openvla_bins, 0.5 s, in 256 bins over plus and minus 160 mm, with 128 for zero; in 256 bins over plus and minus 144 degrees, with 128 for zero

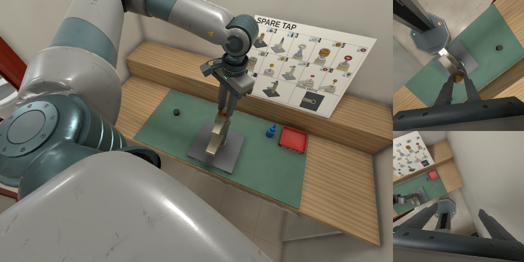R 416 -110 4, 13 61 78, 54 62 -57, 128. L 100 -73 630, 0 56 83, -55 -69 47, 32. Base. Head 44 56. Camera 719, 0 -56 -83

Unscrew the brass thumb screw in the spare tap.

128 128 128 128 128 128 255 128 128 128 128 158 173 64 128 128 128 128 128
